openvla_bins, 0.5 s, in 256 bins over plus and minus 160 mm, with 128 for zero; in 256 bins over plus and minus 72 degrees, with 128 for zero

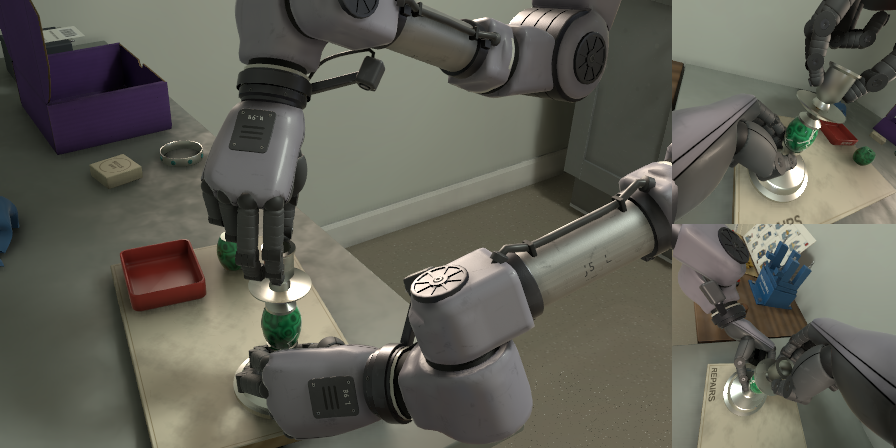R -55 32 705, 0 85 52, -24 51 -83, 19, tips 14 29 124, 22 66 125, 5 61 124, -12 41 58, -27 38 53. L -54 128 756, -33 1 95, 93 -16 32, 16, tips 15 -29 124, 21 -57 125, 5 -63 126, -12 -43 56, -28 -40 51. Base. Camera 562, 0 -85 -52

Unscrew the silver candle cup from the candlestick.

128 128 128 129 49 81 14 127 121 130 129 131 129 128 132 129 128 129 126 128 129 126 128 128 128 128 128 128 2 128 128 128 128 128 128 128 128 128 128 128 128 128 128 128 128 128 128
